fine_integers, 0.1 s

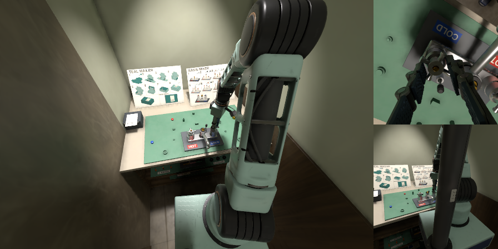R 480 -82 127, 0 0 -100, -78 63 0, 36. Base. Camera -2 129 712, 66 -5 -75, -8 -100 0
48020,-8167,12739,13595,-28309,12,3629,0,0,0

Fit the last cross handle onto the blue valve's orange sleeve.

48018,-8166,12454,13601,-28318,23,2541,-3,-3,0
